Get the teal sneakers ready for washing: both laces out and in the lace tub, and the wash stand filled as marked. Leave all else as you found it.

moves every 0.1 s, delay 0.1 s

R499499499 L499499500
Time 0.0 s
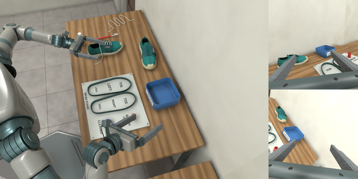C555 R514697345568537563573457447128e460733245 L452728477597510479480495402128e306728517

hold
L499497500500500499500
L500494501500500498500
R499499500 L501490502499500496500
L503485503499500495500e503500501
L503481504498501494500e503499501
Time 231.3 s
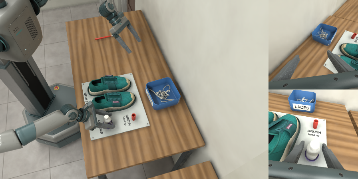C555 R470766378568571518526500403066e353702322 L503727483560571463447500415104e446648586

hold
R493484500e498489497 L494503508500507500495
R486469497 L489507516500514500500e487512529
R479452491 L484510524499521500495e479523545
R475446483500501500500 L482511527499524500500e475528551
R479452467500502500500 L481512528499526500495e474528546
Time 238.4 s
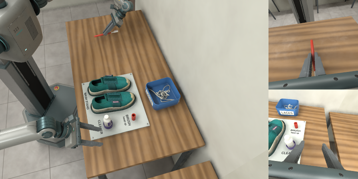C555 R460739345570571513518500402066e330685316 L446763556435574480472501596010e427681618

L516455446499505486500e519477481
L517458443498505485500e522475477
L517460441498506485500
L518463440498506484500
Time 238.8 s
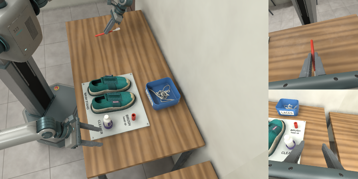C555 R460740344570571513518500402066e330685316 L451748540446583483478506597010e432674613

L519467438498506483500
L520472436498506482500e528477459
L520478433498506482500
L521484431498506481500
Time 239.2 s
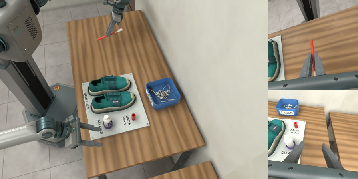C555 R460740344570571513518500402066e330684316 L458737520461591485486511599010e440666603

L521490430498506481500
L522495429498507481500e527486444
L522498429498507481500e525486441
L523499429498507480500e522486440
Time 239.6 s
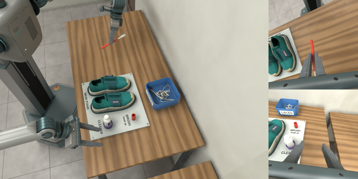C555 R460740344570571513518500402066e330685316 L465733497480597486496514599010e449660586

L523500429498507480500e519488439
L523500429498507480500e516489438
L522499429498507480500
L523499429498507480500
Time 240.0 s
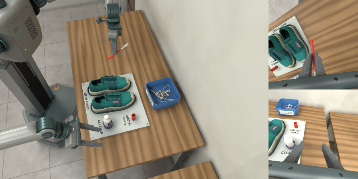C555 R460740344569571513518500402066e330685316 L472733473500599485508515599010e456656566

L522498429497507480500
L523498429497506480500
L523498429498507480500
L523499429498507480500e498498432
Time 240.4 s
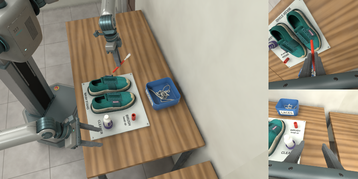C555 R460740344570571513518500402066e330685316 L480732449520596483518514597010e459653545

L523499429498507480500e495500431
L523499429498507480500
L522499429498507480500
L522499429498507480500
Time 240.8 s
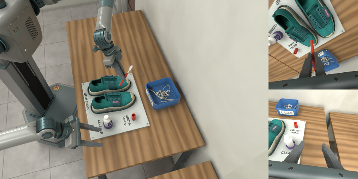C555 R460740344570571513518500402066e330685316 L487732425538590479529510595010e458653523

L523500429498507480500
L522500430498507480500
L520507439498506482500
L516515450498505485500
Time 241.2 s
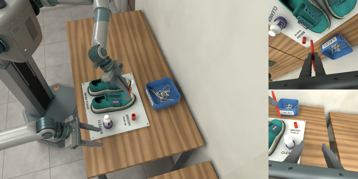C555 R460740344570571513518500402066e330685316 L494732401555580474538504593010e453657502

L511524467499503490500
L507528482499502494500
L504522494
hold
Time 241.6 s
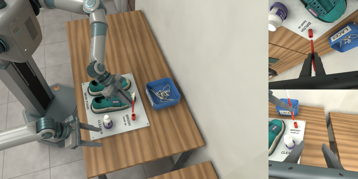C555 R460740344570571513518500402066e330685316 L499739387563572470542500591010e449664489

hold
hold
hold
hold
hold
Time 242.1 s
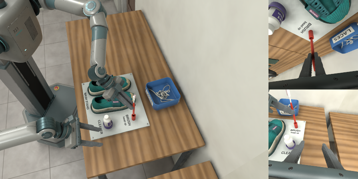C555 R460740344570571513518500402066e330685316 L499742387564571470542500591010e449667488

L499499502
L500499504
hold
hold
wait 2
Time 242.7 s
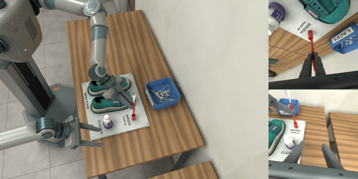C555 R460740344570571513518500402066e330685316 L499742387564571470542500591010e449667489

L499504499500500499500
L498510498
L498515498
L498517500500500499500
L499519501
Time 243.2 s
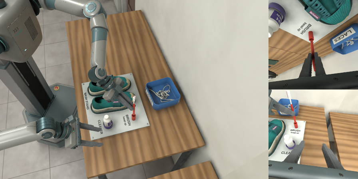C555 R460740344570571513518500402066e330685316 L499745386564570470542500591010e449669487

L499521502
L499524501
L499522501500500500526
L499516501
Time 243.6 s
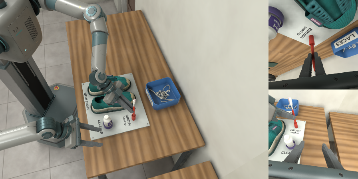C555 R460740344570571513518500402066e330685316 L499752386565570470542500591010e448674486

hold
hold
hold
hold
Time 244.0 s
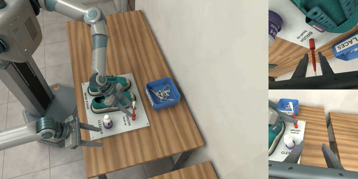C555 R460740344570571513518500402066e330685316 L499756386565570470542499591036e448676486

hold
hold
L488492507
L476484513
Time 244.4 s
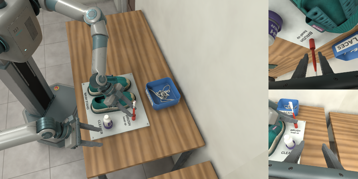C555 R460740344570571513518500402066e330685316 L499756386565570470542499591036e448676486

L465472521
L462462526
L463455530
L466450532
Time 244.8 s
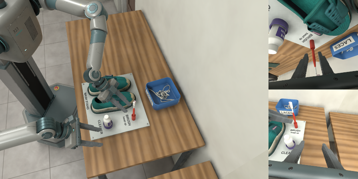C555 R460740344570571513518500402066e330685316 L490750391565570470542500591036e450669490

L469448532
L471448532
L474453529
L478461525
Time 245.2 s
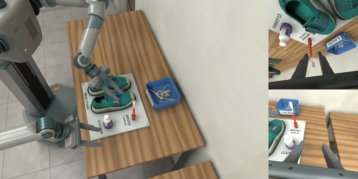C555 R460740344570571513518500402066e330685316 L480733401565570470543500590036e452655499

L485475517
hold
hold
L499498501
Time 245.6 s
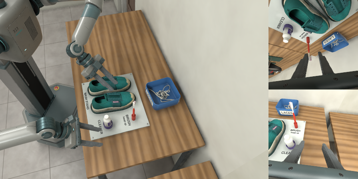C555 R460740344570571513518500402066e330685316 L474724407565570470542500591036e452647505

hold
hold
hold
hold
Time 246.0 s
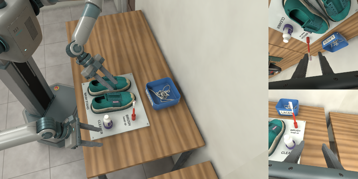C555 R460740344570571513518500402066e330685316 L474723407565570470542499591036e452646505

hold
hold
hold
hold
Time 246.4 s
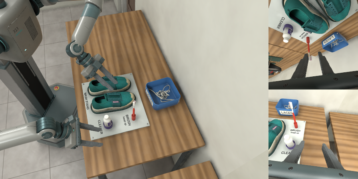C555 R460740344570571513518500402066e330685316 L474723407565570470542499591036e452646505

hold
hold
hold
hold
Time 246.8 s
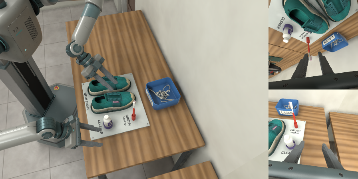C555 R460740344570571513518500402066e330685316 L474723407565570470542499591036e452646505

done
